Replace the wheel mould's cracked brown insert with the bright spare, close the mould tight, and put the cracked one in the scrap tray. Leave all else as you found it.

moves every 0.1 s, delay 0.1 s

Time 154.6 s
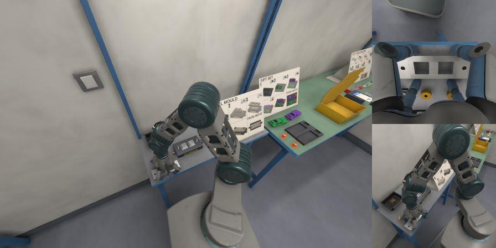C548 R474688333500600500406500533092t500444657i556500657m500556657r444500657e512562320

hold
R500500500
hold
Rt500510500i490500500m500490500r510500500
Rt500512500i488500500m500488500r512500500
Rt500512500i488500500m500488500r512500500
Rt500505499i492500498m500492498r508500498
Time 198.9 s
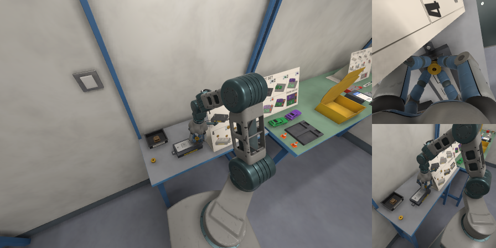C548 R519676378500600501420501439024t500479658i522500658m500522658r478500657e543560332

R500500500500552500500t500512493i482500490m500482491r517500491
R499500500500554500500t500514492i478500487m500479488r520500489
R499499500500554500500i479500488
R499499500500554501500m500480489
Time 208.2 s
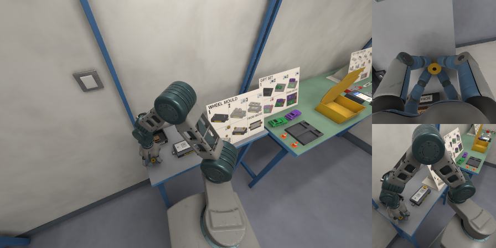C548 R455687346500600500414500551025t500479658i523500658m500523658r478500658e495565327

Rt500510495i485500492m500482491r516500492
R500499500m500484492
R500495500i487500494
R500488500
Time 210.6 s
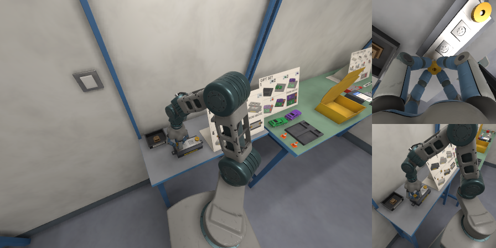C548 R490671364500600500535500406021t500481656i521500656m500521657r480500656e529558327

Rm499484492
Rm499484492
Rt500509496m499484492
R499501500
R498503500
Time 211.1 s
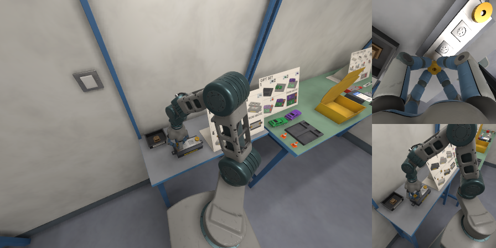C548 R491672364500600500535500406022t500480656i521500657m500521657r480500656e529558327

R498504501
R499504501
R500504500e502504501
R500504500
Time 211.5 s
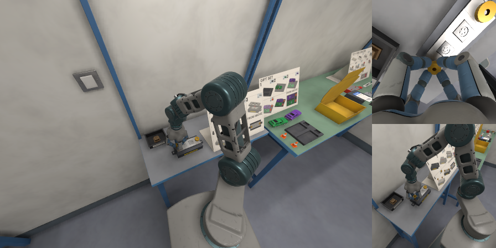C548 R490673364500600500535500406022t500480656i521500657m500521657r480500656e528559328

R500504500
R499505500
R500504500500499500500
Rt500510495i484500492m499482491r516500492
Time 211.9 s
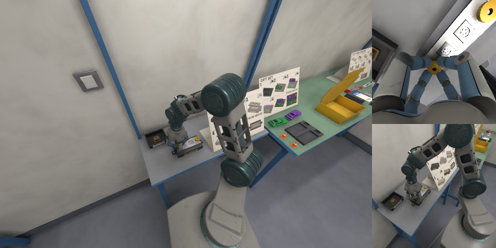C548 R490675364500600500535500406022t500480656i521500657m500521657r480500656e528560329

Rt500512495i482500491m499480490r518500491
Rt500513494i480500490m499478488r520500489
Rm499478488
R499501500500501500500m499478488
R500501500500506500500m499478488
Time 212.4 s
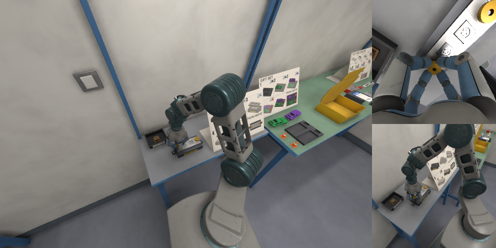C548 R490675364500600500535500406021t500481656i521500657m500521657r481500656e528560329

R500501500500513500500
R500501499501523500500m499478488
R500501499501534500500m499478488
R500501500500546500500
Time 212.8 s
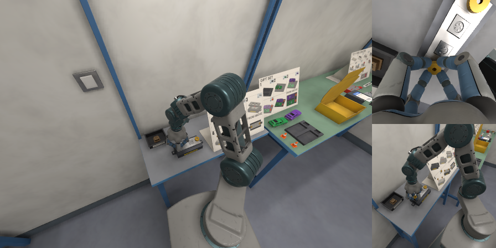C548 R490675364500600501504501400021t500480656i521500657m500521657r480500656e528559328

R500501500499554500500
R500501499500557500500
R500501499500558500500m499478488
R500501499500559500500m499478488
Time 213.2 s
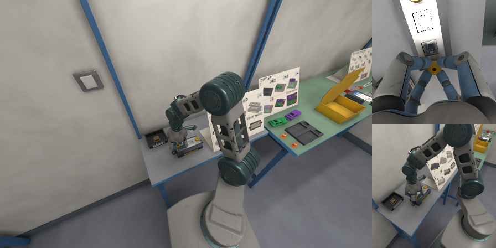C548 R490675364500600501430500428021t500480656i521500657m500521657r480500656e527559329

R500501499499559500500m499478488
R499501499500558500500m499478488
R499501499500558500500m499478488
R499501499500558500500m499478488
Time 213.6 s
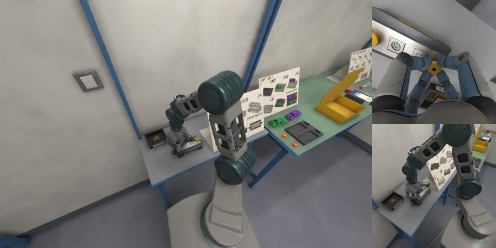C548 R490675364500600501400500506021t500480656i521500657m500521657r480500656e525558329

R499501499499558501500m499478488
R499501500500558501500m499478488
R499501500500558500500m499478488
R499501500500558500500m499478488e498500501
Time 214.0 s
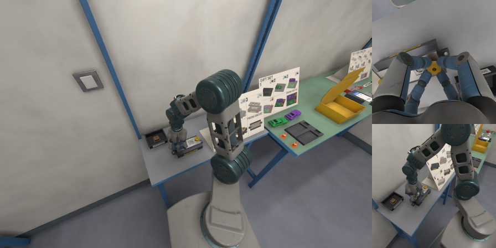C548 R490675364500600500438500579021t500480656i521500657m500521657r480500656e524557328

R499501500500558500500m499478488
R499501500500558501500m498478488
R499501500500558501500m498478488
R499501500500558501500m498478488
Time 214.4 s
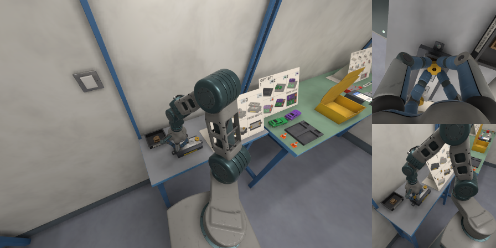C548 R490676364500600500519500598021t500480656i521500657m500521657r480500656e523556328

R499501501500558500500m498478488
R499501501499558500500m498478488
R499501501500558500500m498478488
R499501501500558500500m498478488
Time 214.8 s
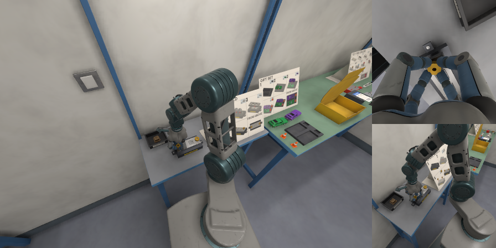C548 R490676364500600500586500551021t500480656i521500657m500521657r480500656e520556328

R500501501500558500500m498478488
R500501500500558500500m498478488e496500499
R500501500500554500500m498478488
R500501500500534500500m498478488
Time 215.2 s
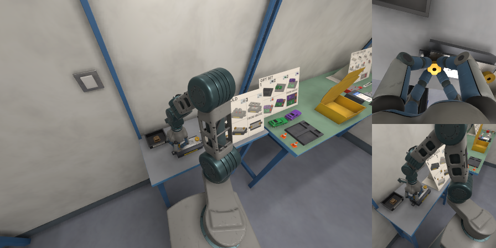C548 R490676364500600500596500470021t500480656i521500657m500521657r480500656e518555327

R500501500500513500500m498478488
Rm498478488
Rm498478488
Rm498478488
Rt500507497i490500495m499489495r511500495
R500502500500498500500t500499500i499500500m500499500r499500500
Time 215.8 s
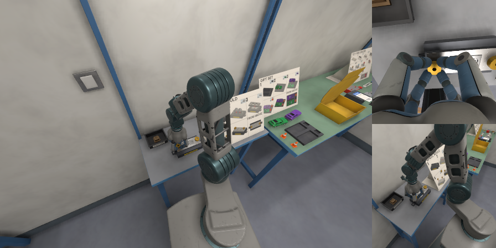C548 R490676364500600500591500459021t500480656i521500657m500521657r480500656e518555327

R500502500500493500500t500498500i502500500m500502500r498500500
R500501500500485500500t500496500i504500500m500504500r496500500
R500501500500471500500
R501500500500455500500
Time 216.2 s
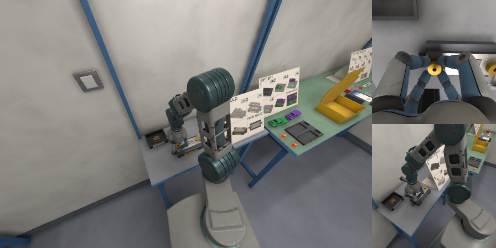C548 R490676364500600500598500481029t500477656i524500657m500525657r477500656e519555327

R501500500500444500500t500498500
R500500500501440500500i501500500m500501500r498500500
R500500500500440500500t500498501r498500501
R500500500500440500500r498500501
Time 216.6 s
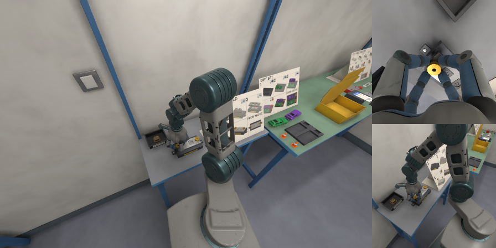C548 R490676364500600500579500561032t500475657i526500657m500526657r475500657e520556328

R500500501500440500500i501500501
R500499500500440500500t500499500m500501500
R500500500500440500500
R500500500500440500500
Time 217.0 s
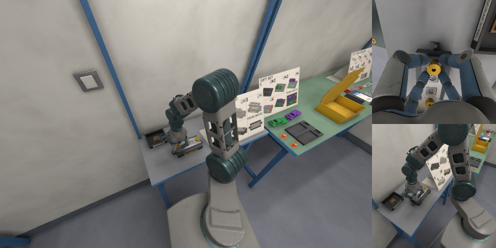C548 R490676364500600500502500600034t500473657i527500658m500527657r474500657e522556328

R500500500500440500500
R500500500500440500500
R500500500500440500500
R500500500500440500500e507504501
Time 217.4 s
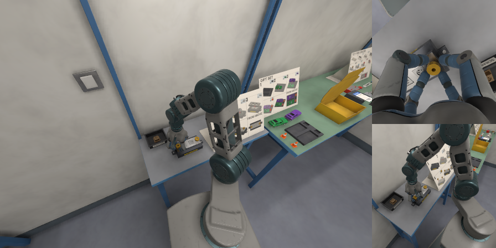C548 R490676364500600500424500565035t500473657i527500658m500527657r474500657e524557329

R500500500500440500500
R501499500500440500500
R500500500500440500500
R500500500500440500500
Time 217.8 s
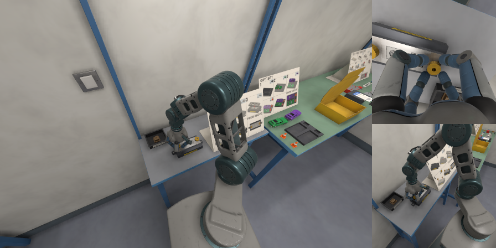C548 R490676364500600500402500483035t500473657i527500658m500527657r474500657e526559329

R500499500501440500500
R500499500501439500500
R500500500500440500500
R500500500500440500500
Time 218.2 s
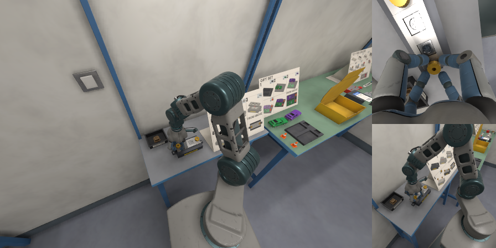C548 R490676364500600500451500413035t500473657i527500658m500527657r474500657e527559329

R500500500500440500500
R500500500501440500500
R500500500501453500500
R500500500500476500500
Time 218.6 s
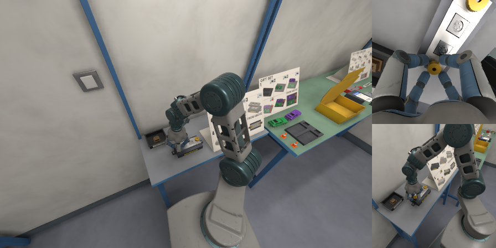C548 R490676364500600500530500405035t500473657i527500658m500527657r474500657e527560329

hold
hold
hold
R500500500500502500500t500505500i494500500m500496500r505500500
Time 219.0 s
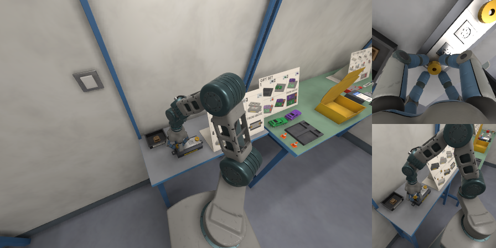C548 R490676364500600500536500407035t500473657i527500658m500527657r474500657e527560329

R500500500500503500500
R500500500500508500500i494500499m500496500r505500500
R500500500500517500500t500504500i499500499m500496500r504500500
R500500500500534500500m500496500
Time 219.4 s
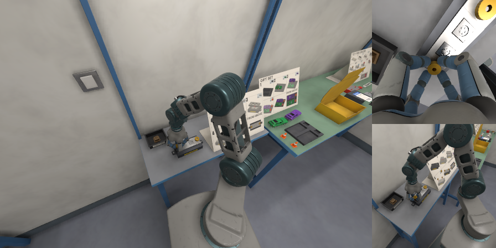C548 R490676364500600500523500403026t500478657i523500658m500523657r478500658e527560329

R500500500500551500500t500505498i490500496m500493497r508500496
R501500500500559500500t500509494i481500491m500485492r516500491
R500500500500560500500t500514492i475500487m500479488r522500487e500500500
R500499499500561500500i477500488r521500488
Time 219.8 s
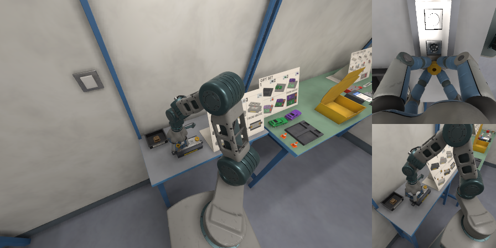C548 R490676364500600500446500416022t500480656i521500657m500521656r480500657e527559329

R500499499500561500500r520500489
R500499500500561500500t500512494
R500499500500560500500
R500499500500561500500
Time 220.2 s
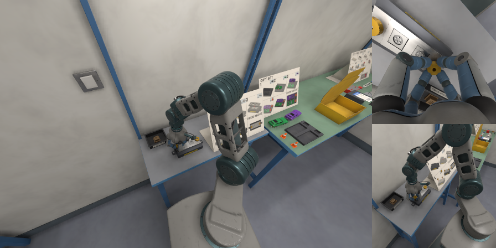C548 R490676364500600501401500489021t500480656i521500657m500520656r480500657e526558329

R500499499500561500500
R500499499500561500500
R499499500500560501500
R499499500500560501500
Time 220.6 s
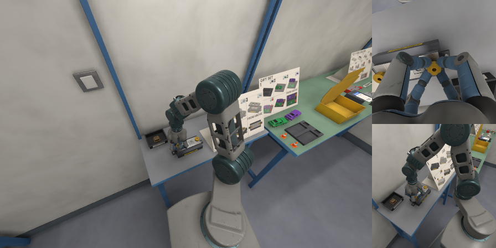C548 R490676364500600500429500571021t500480656i521500657m500520656r480500657e524557329

R499499500500561500500
R499499500500561500500e499500499
R499499500500561500500
R499499500500560501500
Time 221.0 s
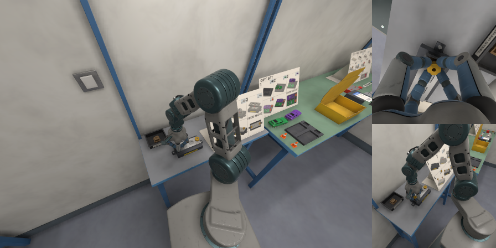C548 R490676364500600500511500599021t500480656i521500657m500520656r480500657e523557329

R499499500500560500500
R499499500500561500500
R499499500500561500500
R500499500500561500500
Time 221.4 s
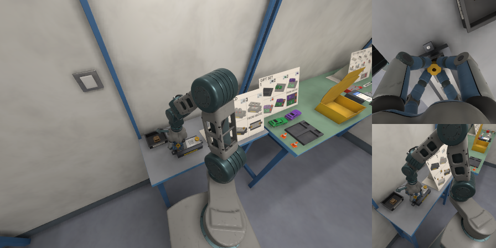C548 R490676364500600500584500554021t500480656i521500657m500520656r480500657e520556328

R500499500501560500500
R500499500501560500500
R500499500500557500500
R500499500500536500500
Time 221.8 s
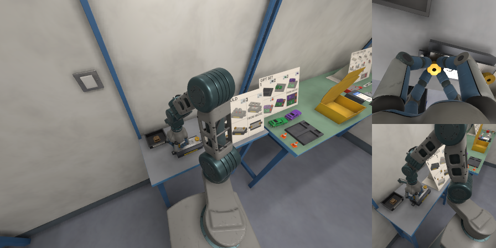C548 R490676364500600500596500471021t500480656i521500657m500520656r480500657e518555327

R500499500500514500500
hold
Rt500508497i484499493m500487494r514499493
Ri484499493r514499493
Rr514499493
Rt500506497i487499494m500490495r511499495
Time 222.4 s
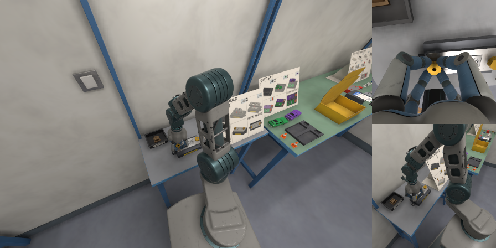C548 R490676364500600500591500459022t500480657i521500657m500521657r480500657e517555327

R500499500500499500500t500502499i496500498m500496498r504500498
R500499500500496500500t500499500i501500500m500501500r499500500
R500499500500490500500t500497500i503500500m500503500r497500500
R500500500500480500500t500497500i503500500m500503500r497500500
R500500500500463500500e507502503
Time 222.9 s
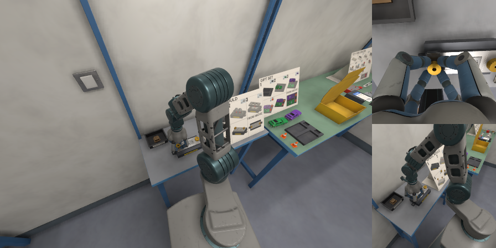C548 R490676364500600500595500469027t500477657i523500658m500523657r478500657e518555327

R500500500500448500500i503500500r498500500
R501500500500442500500t500499500r498500500
R500500500500440500500t500498500m500501500r498500500
R500500500500440500500r498500500
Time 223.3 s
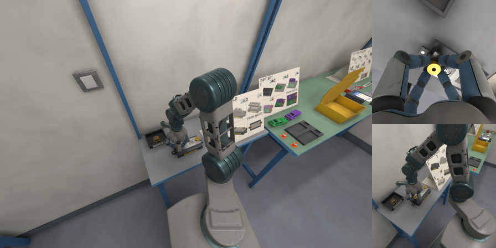C548 R490676364500600500591500542030t500476657i526500658m500525657r475500657e521556328

R500500500500440500500t500498501m500502501
R500500500500440500500
R500500500500440500500
R500500500500440500500
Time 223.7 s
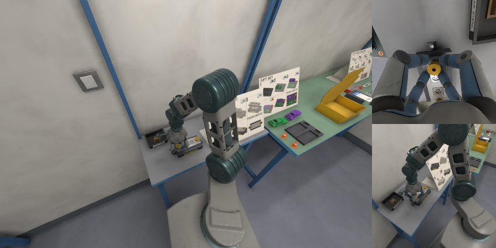C548 R490676364500600501525500597034t500473658i527500658m500526658r474500657e523557328

R500500500500440500500
R500500500500440499500
R500499500500440499500
R500500500500440500500
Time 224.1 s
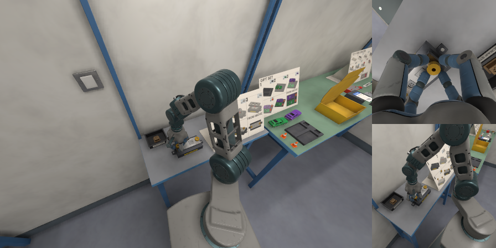C548 R490676364500600500441500581034t500473658i527500658m500527658r474500657e524557329

R500500500500440500500
R500500500500440500500
R500500500500440500500
R500500500500439500500
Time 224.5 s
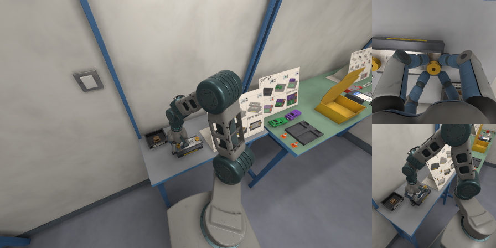C548 R490676364500600500400500505034t500473658i527500658m500527658r474500657e525558329

R500500500500440500500
R500500500500440500500
R500500500500440500500
R500499500501440500500
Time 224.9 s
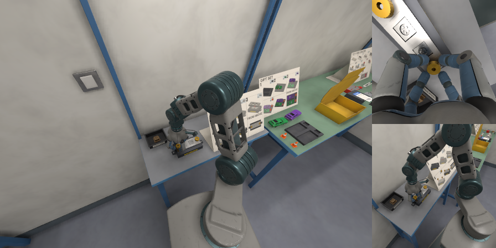C548 R490676364500600500433500426034t500473658i527500658m500527658r474500657e526559329

R500500500501440500500
R501500500500440500500e506503499
R500500500500444500500
R500500500500464500500
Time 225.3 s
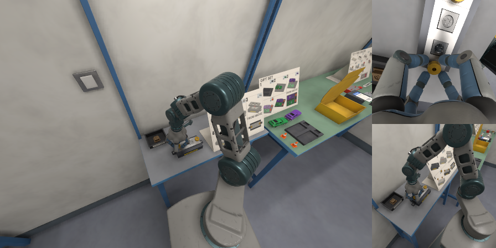C548 R490676364500600500515500401034t500473658i527500658m500527658r474500657e528560329

hold
R500500500500498500500
hold
hold
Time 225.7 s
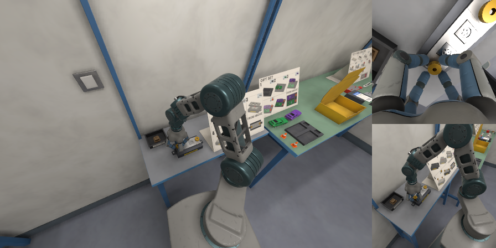C548 R490676364500600500536500407034t500473658i527500658m500527658r474500657e528560329

R500500500500501500500t500506500i495500500m500494500r504500501
R500500500500503500500
R500500500500509500500t500506500i495500500m500494500r505500500
R500500500500517500500t500502499i498500499m500498499r502500499
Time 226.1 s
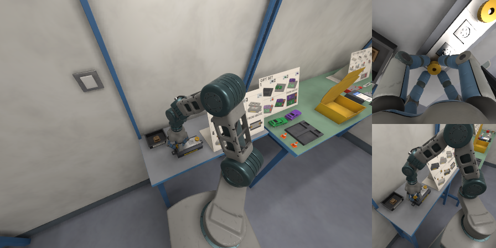C548 R490676364500600500532500405026t500478658i523500658m500523658r477500658e528560329

R500500500500534500500t500506497i492500496m500491496r508500496
R500500500500550500500t500510494i484500492m500483491r515500492
R500500500500559500500t500515492i478500488m500477487r521500488
R500499500500561500500t500514493i479500489m500478488r520500490
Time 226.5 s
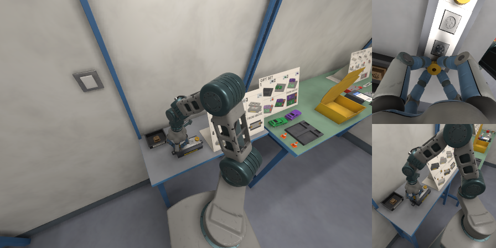C548 R490676364500600500477500403022t500480657i521500657m500521657r480500656e527559329

R500499500500561500500t500513494
R500499500500561500500
R500499500500560500500
R500499500500560500500
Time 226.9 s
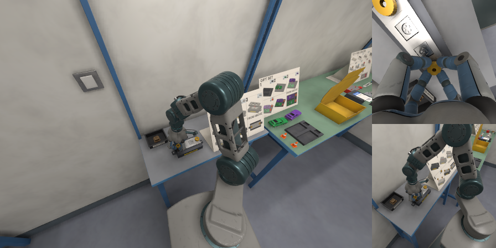C548 R490676364500600500409500458021t500480656i520500656m500520657r480500656e526558329

R500499500500561500500e500500500
R500499500500561500500
R500499500500561500500
R500499500499561500500
